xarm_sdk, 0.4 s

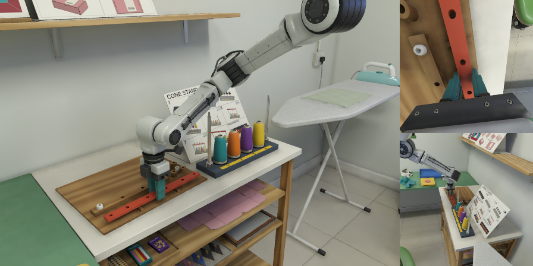R 777 152 828, 0 0 -100, -96 28 0, 27. Base. Camera 218 852 1396, 45 -81 -38, -88 -48 -2
arm.set_servo_cartesian([776.6, 151.7, 828.1, 179.8, -0.1, -106.5])
arm.set_gripper_position(248)
base.move(0.0, 0.0, 0.0)

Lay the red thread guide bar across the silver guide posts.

arm.set_servo_cartesian([790.8, 123.6, 897.9, 179.8, -0.1, -106.5])
arm.set_gripper_position(197)
base.move(0.0, -0.2, 0.0)
